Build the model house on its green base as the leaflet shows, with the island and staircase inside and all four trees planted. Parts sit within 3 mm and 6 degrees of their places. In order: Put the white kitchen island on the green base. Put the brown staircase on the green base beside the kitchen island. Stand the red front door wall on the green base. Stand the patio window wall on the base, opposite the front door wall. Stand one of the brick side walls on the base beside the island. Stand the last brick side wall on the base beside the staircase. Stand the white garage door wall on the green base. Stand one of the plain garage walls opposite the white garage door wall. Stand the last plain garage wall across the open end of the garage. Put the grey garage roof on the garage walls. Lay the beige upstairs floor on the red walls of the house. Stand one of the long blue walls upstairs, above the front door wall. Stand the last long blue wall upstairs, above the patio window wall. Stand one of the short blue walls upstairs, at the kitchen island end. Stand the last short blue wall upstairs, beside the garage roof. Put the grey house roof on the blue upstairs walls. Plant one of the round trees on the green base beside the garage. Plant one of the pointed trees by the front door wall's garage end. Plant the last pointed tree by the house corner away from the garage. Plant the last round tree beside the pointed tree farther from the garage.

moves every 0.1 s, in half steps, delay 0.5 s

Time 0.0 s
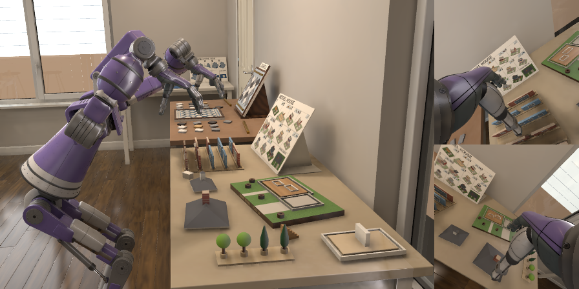C516 R467567593500600500599500514096t515488623i521606624m504606625r487607622e399573566 L486574703500600500401500486096t515512623i521394624m504394625r487393622e440560763

hold
R500496500 L500496500
R500486500e496484501 L500486500e496482501
R497472500e492470499 L497472500e491464502
R497462500e489458499 L497460500e488454502
R498454501e488448502 L499452498e489450499
R500448500e487440503 L500446500e487448497
R500450500500500497500e487444503 L500450500500500497500e489450499
R500458500e488454502 L500460500e492458499
R500462500e490456500 L500462500e492460499
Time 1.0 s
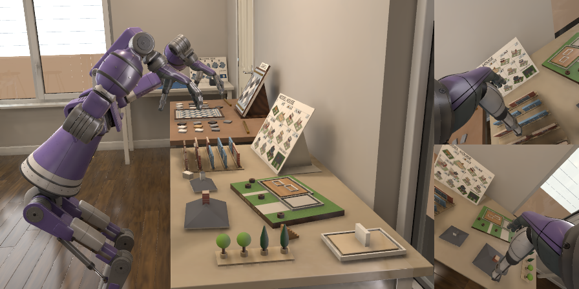C516 R467561593500600500599500514096t515488623i521606624m504606625r487607622e398567566 L486568703500600500401500486096t515512623i521394624m504394625r487393622e438553763

R500466500e493458501 L500464500e494462499
R499460498e492454499 L500460500e492458499
R500458500e490450500 L500458500e492454499
R498456501e488446502 L497454500e489450499
R498458501e490450500 L497458500e490454498
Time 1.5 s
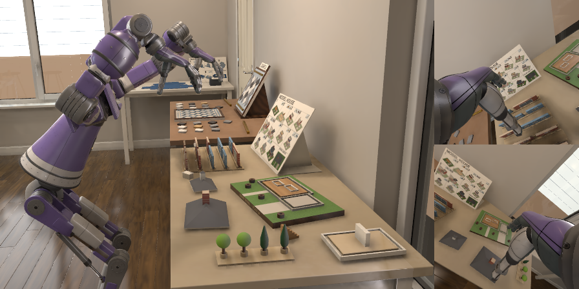C516 R467549593501600500599499514096t515488623i521606624m504606625r487607622e395555567 L486556703501600500401501486096t515512623i521394624m504394625r487393622e436542762

R499458498e490450500 L500460500e490456498
R502458499e487446500 L503458500e489452499
R502458499e486442501 L500458500e487450497
R501462502e486444501 L500464500e486454499
R501472502e487454500 L503474500e489462499
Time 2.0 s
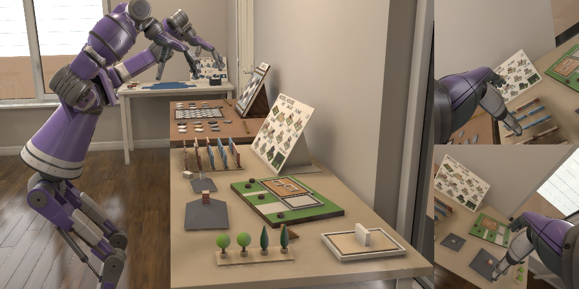C516 R466537594501600500599499514096t515488623i521606624m504606625r487607622e392539567 L485543703501600500401501486096t515512623i521394624m504394625r487393622e433528762

R503488500500500503500e492468499 L504490502500500503500e493476501
R504500499e499486498 L504502502
Re500498500
hold
hold
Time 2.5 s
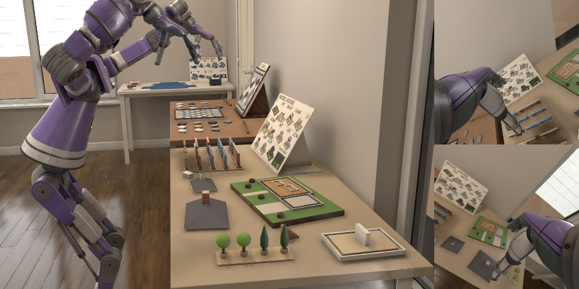C516 R467526593501600500599499514096t515488623i521606624m504606625r487607622e388524568 L486533702501600500401501486096t515512623i521394624m504394625r487393622e430515761

hold
hold
B503497500
B506492499
B510488499
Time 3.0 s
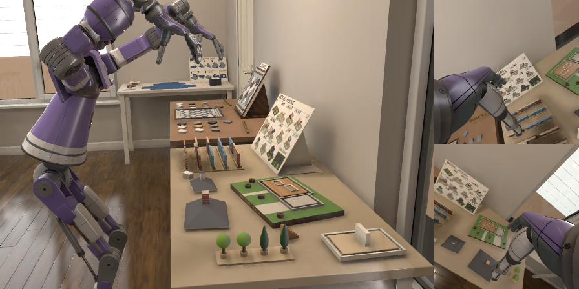C516 R467527593500600500599500514096t515488623i521606624m504606625r487607622e388522568 L486534703500600500401500486096t515512623i521394624m504394625r487393622e430514761

B513484499
B516480499
B519476498
B521473498
B524470498
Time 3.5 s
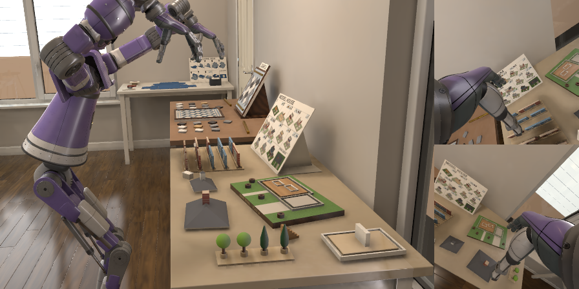C516 R469526592500600500599500514096t515488623i521606624m504606625r487607622e389522566 L488534701500600500401500486096t515512623i521394624m504394625r487393622e431514760

B526468497
B528465497
B529464497
B529463498
B530462497
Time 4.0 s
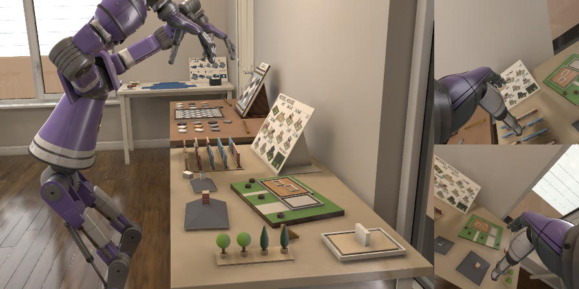C516 R481526578500600500599500514096t515488623i521606624m504606625r487607622e402522553 L501534688500600500401500487096t515512623i521394624m504394625r487393622e445514747

R500500500 B530462497
B529463497
B529464498
B528466498
B526468497
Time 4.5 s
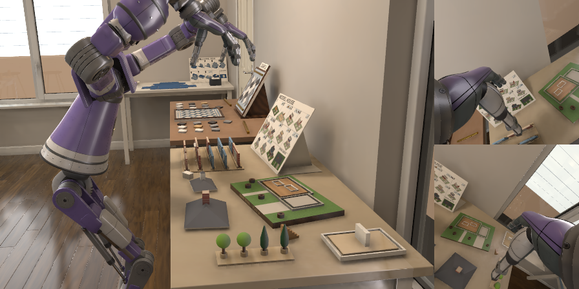C516 R497526562500600500599500513096t515488623i521606624m504606625r487607622e415522539 L518534671500600500401500488096t515512623i521394624m504394625r487393622e460514732

B524470497
B522473498
B519475498
B516479498
B514483499
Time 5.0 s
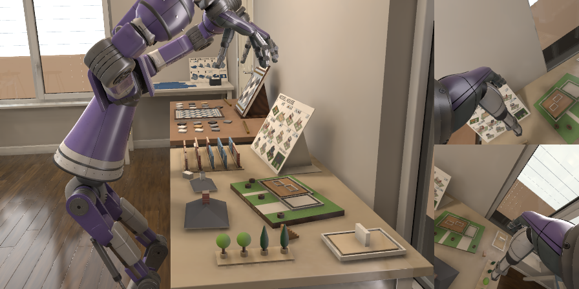C516 R515527542500600500599500512096t515488623i521606624m504606625r487607622e433522520 L537534651500600500401500489096t515512623i521394624m504394625r487393622e480514713

B511487499
B507492500
B503496500
hold
hold
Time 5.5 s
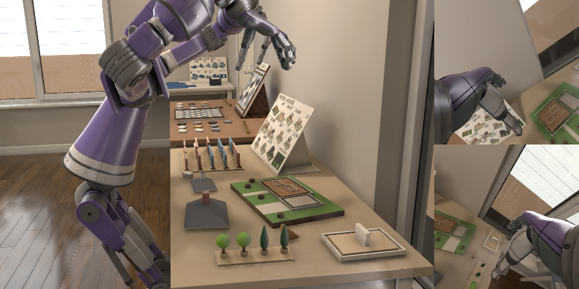C516 R527527528500600500599500511096t515488623i521606624m504606625r487607622e446522506 L550534637500600500401500489096t515512623i521394624m504394625r487393622e495514698

hold
hold
hold
hold
hold
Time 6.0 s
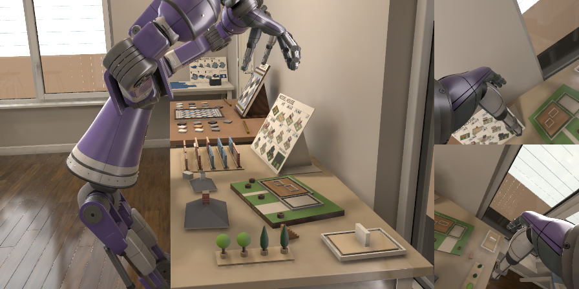C516 R529527526500600500599500511096t515488623i521606624m504606625r487607622e448522503 L552534635500600500401500490096t515512623i521394624m504394625r487393622e497514696

hold
Li501500500r500511501
Li502500500m501500500r500542494
Li502500500m502500500r502563467
Lr503551448
Lr503523456
hold
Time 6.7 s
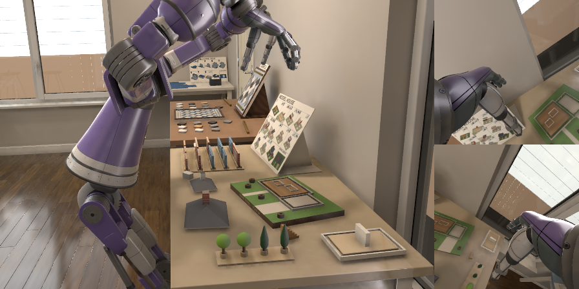C516 R529527526500600500599500511096t515488623i521606624m504606625r487607622e448522504 L552534635500600500401500490096t515512623i521394624m504394625r488396622e497514696

Lr500500492
Lr500499496
R482494500
R455486498500498497500
R425476494502494493500
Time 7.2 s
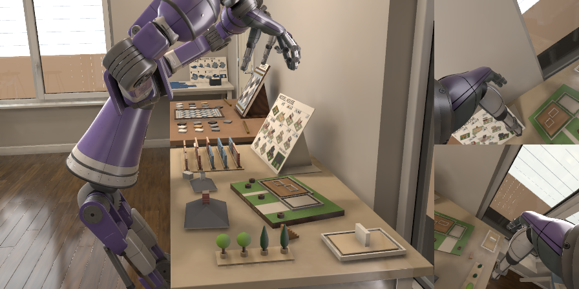C516 R529527526500600500599500511096t515488623i521606624m504606625r487607622e448522503 L552534635500600500401500490096t515512623i523394624m506394625r490461572e497514696

R401468493501492492500
R414472495499494493500
R449484498500496497500
R470490498500496500500
R476492499500496500500
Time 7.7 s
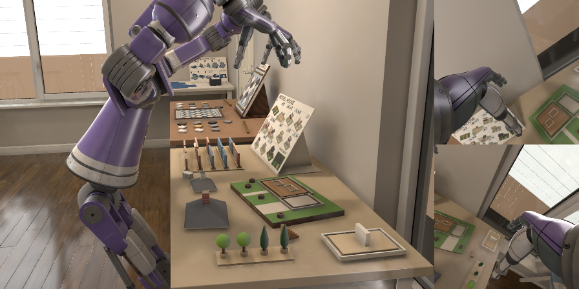C516 R519524526503600501599497512096t515488623i521606624m504606625r487607622e447529501 L552534635500600500401500490096t515512623i523394624m506394625r490460566e497514696

R476492499
R476492499500498497500
R477490500
R477490500500498497500e480494498
R476492499e475494497
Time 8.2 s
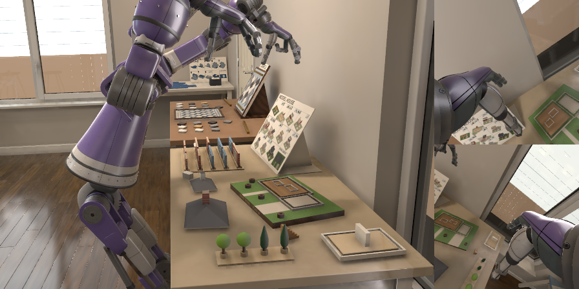C516 R505519525508600501598492517096t515488623i521606624m504606625r487607622e449537500 L552534635500600500401500490096t515512623i523394624m506394625r490460566e497514696

R469490497502496496500e477500498
R462480500504490489500e477504498
R453472502503484482500e465506498
R460472504505482478500e450506499
R514496511506482479500e439510501
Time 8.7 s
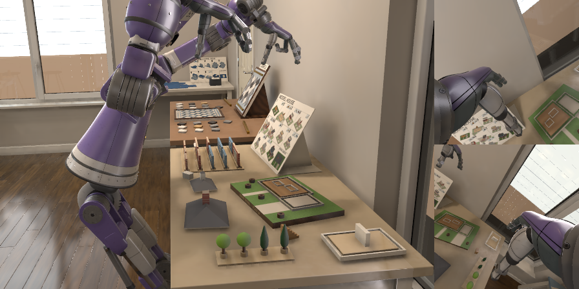C516 R499516525510599502598490518096t515488623i521606624m504606625r487607622e446538500 L552534635500600500401500490096t515512623i523394624m506394625r490460566e497514696

R572522516508484481500e450512502
R599542517507486484500e470516501
R604556516504490486500e487514500
R598566513504492489500
R591574511505494491500
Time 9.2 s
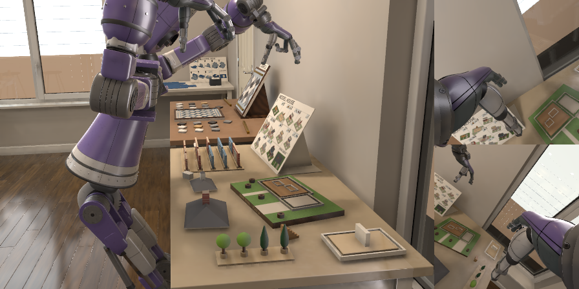C516 R493512526525597508592474531096t515488623i521606624m504606625r487607622e436539499 L551533635500600500401500490096t515512623i523394624m506394625r490460566e497514696

R583586510504494492500
R576594511502496493500
R562600509501498494500
R553608508501498494500
R538610505
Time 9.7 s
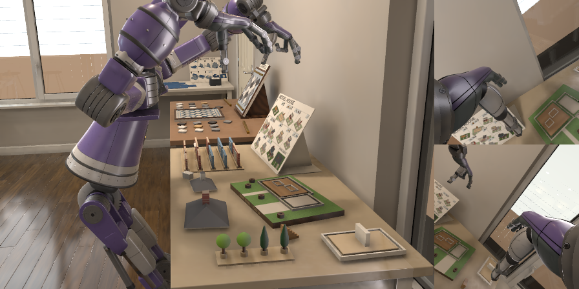C516 R519527531534593516585462537096t515488623i521606624m504606625r487607622e431542500 L552534635500600500401500490096t515512623i523394624m506394625r490460566e497514696

R525612503
R513594503500498500500
R505566503e497510500
R501538502
R500512500
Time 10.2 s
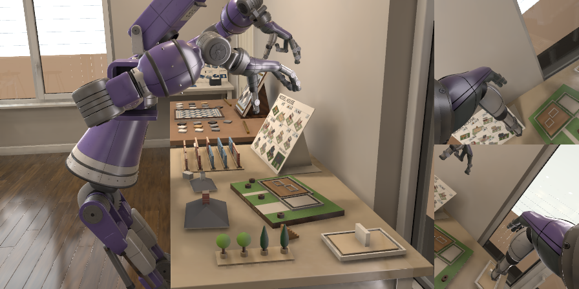C516 R535554533538591519582458539096t515488623i521606624m504606625r487607622e429543500 L552534635500600500401500490096t515512623i523394624m506394625r490460566e497514696

hold
hold
hold
L499504496498500501500
L497508490493502503500
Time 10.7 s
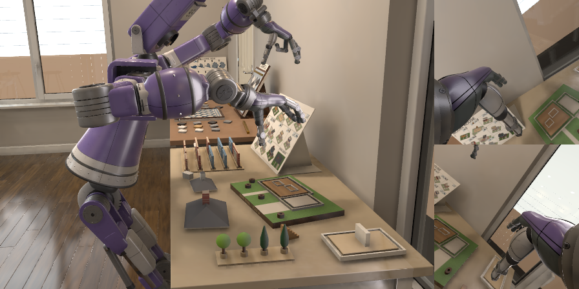C516 R537570533538591519581458540096t515488623i521606624m504606625r487607622e428544500 L552533635500600500401500490096t515512623i523394624m506394625r490460566e497514696

L492514484488502507500
L490520478482502512500e504512505
L485522469477504516500e502510506
L478524464472504520500e503516510
L473524457465502523500e508524509
L468526451461502529500e509532511
L461522446455500534500e509532511
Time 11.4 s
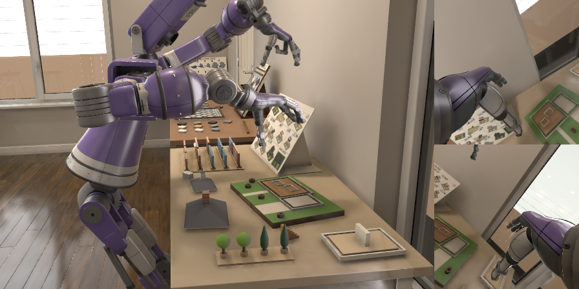C516 R537570533538591519581458540096t515488623i521606624m504606625r487607622e428544500 L551535633497600495401497490096t515512623i523394624m506394625r490460566e498516696

L456512443452498539500e507534512
L452506444450496546500e507542515
L450494445446492554500e507546515
L450480448442490562500e505546516
L452462454440488569500e502548519
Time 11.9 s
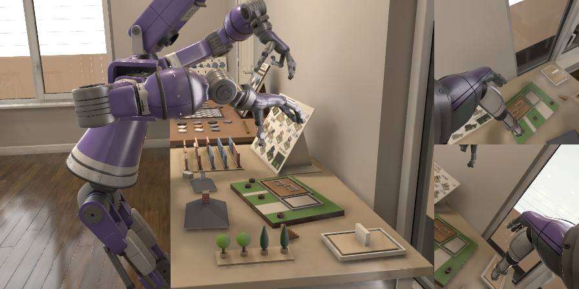C516 R537570533537591519581458540096t515488623i521606624m504606625r487607622e428544500 L544542621477592468403474497096t515512623i523394624m506394625r490460566e499521698

L461450465441486574500e501550520
L471438477442484581500e500552518
L487428490444484584500e495548522
L501420504447486587500e492542522
L517418517448486591500e490540523
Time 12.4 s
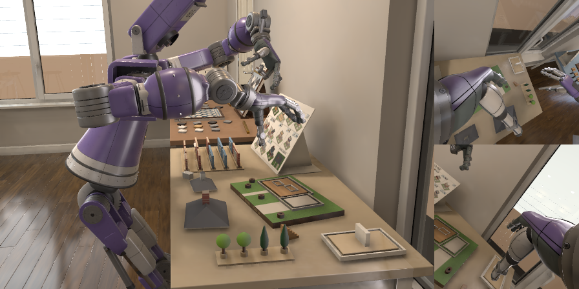C516 R537570533538591519581458540096t515488623i521606624m504606625r487607622e428544500 L528538602445540427428433517096t515512623i523394624m506394625r490460566e501534703

L530420530453486588500e486528527
L539426538454486583500e486518527
L547432545459484580500e482508532
L552444548465482577500e479498535
L552458548473480571500e478486533
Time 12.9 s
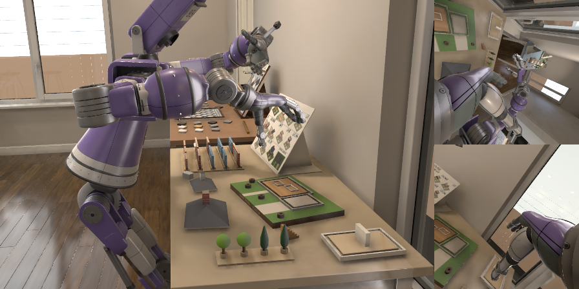C516 R537570533538591519581458540096t515488623i521606624m504606625r487607622e428544500 L523519598455463418480415549096t515512623i523394624m506394625r490460566e500544707

L552472548479478569500e473478537
L548494546485476567500e474474534
L542512546492476566500e469470538
L537534545499476568500
L528552547503476570500e464468535
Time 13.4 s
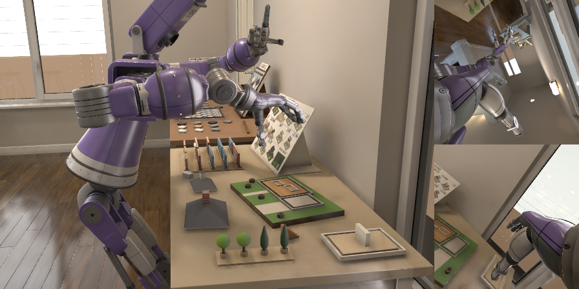C516 R537569533538591519581458540096t515488623i521606624m504606625r487607622e428544500 L538496610521421443529449581096t515512623i523394624m506394625r490460566e495546717

L515570544508478571500e462470533
L498586542513482570500e463474530
L483598542517484571500e461478532
L464600542518486570500
L444602543521488570500
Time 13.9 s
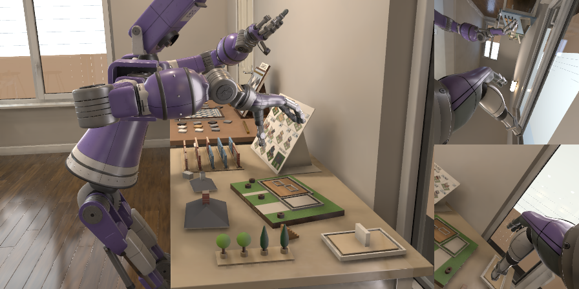C516 R537570533538591519581458540096t515488623i521606624m504606625r487607622e428545500 L551499623572443460532476592096t515512623i523394624m506394625r490460566e488540725

L428600541523492569500
L413598542524496568500e464484522
L402590541525500565500e465486521
Re500498500 L393578540525504562500e465490518
L388566540522506559500e467492514
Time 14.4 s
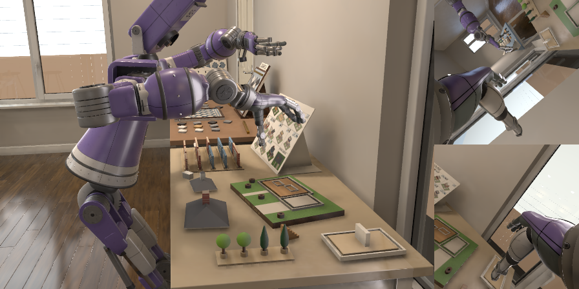C516 R537570533538591519581458540096t515488623i521606624m504606625r487607622e428544500 L550525635596506473528484595096t515512623i523394624m506394625r490460566e477534734

L387554538521508555500e470496514
L387540535519510552500e470492511
L391532534518512550500e476496509
L400520532515514544500e478500510
L404512531514514540500e478500510
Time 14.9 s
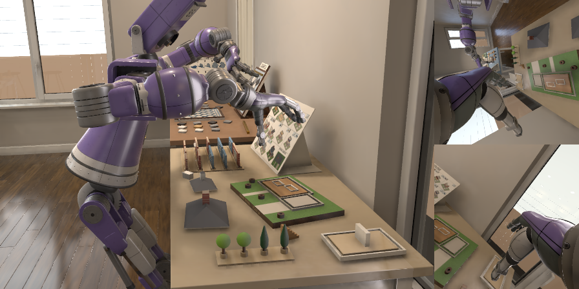C516 R537570533538591519581458540096t515488623i521606624m504606625r487607622e428544500 L521555648571569484537483591096t515512623i523394624m506394625r490460566e465531741

L412506528513514536500e482498507
L423502526511512532500e482498507
L435500522510512528500
L445496519506510523500
L456496515505508519500
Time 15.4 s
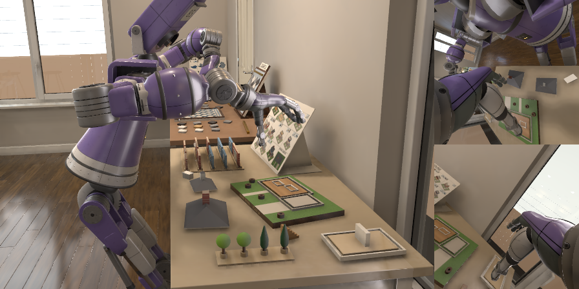C516 R537570533538591519581458540096t515488623i521606624m504606625r487607622e428544500 L492564657536593491552488585096t515512623i523394624m506394625r490460566e458530744

L469496512504508515500
L476498509503506510500
L487498506
L496500501500500503500
L500500500
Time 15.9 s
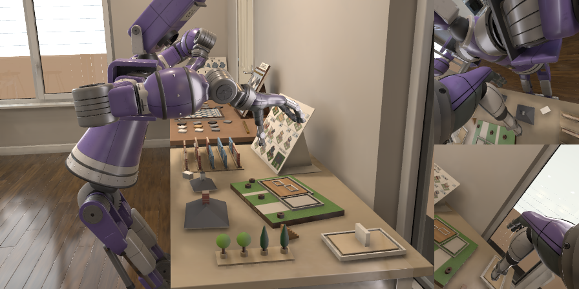C516 R537570533538591519581458540096t515488623i521606624m504606625r487607622e428544500 L469565665507600498564497577096t515512623i523394624m506394625r490460566e453531746

Le497490497
hold
L503502500t500498501i500504501m500502500
L523516502m500501500
L545532505t500491503i500507502m500505501r500500498
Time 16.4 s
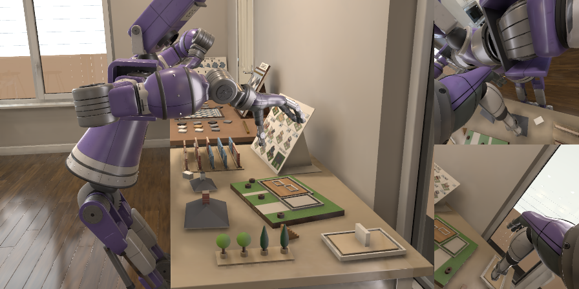C516 R537570533538591519581458540096t515488623i521606624m504606625r487607622e428544500 L464565667500600500567500574096t515512623i523394624m506394625r490460566e452531746

L568552507t500498501i501505500m500504500r499500500
L579568508t500494500i501507500m500509500
L575586506t500491499i500509499m500511499r500500501
L561598505t500490500i500511500m500512500e534530491
L534606503t500489500i500511500m500512500e522530492
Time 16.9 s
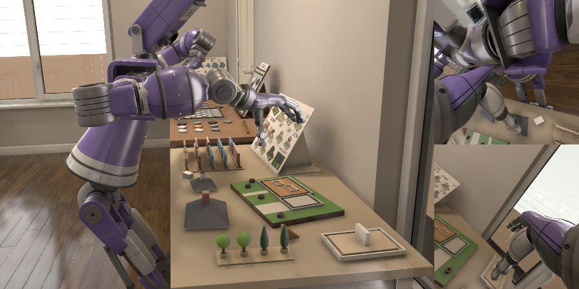C516 R537570533538591519581458540096t515488623i521606624m504606625r487607622e428544500 L468567667500600500567500574096t515510624i523398625m506395625r490460566e454532746

L507614502t500487500i500512500m500512500e510534500
L479610499t500489500i500504500m500511500
L456608497t500497500i500505500m500505500
L441596494500500497500t500497500m500503500
L432592493t500501500i500501500
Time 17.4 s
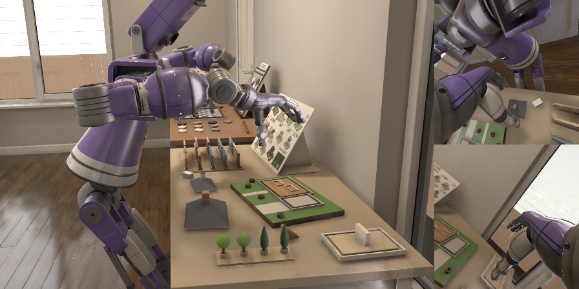C516 R537570533537591519582458540096t515488623i521606624m504606625r487607622e428544500 L486589669499600500567501574071t515497624i524413626m506410625r490460566e463540744

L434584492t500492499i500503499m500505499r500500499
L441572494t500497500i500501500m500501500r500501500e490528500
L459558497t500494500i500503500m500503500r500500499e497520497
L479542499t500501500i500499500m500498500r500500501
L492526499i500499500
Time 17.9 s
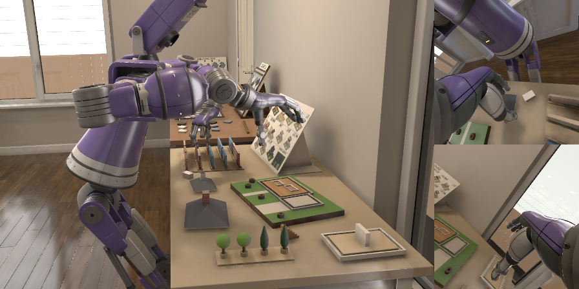C516 R537569533538591519581458540096t515488623i521606624m504606625r487607622e428545500 L476618668500600500567500574049t515486625i524422626m506422625r490459566e461551745

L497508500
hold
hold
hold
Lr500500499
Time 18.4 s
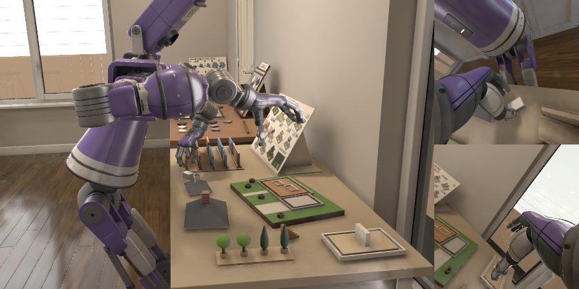C516 R537570533538591519581458540096t515488623i521606624m504606625r487607622e428544500 L465634667500600500567500574041t515481624i524424625m506425625r490460566e460556745

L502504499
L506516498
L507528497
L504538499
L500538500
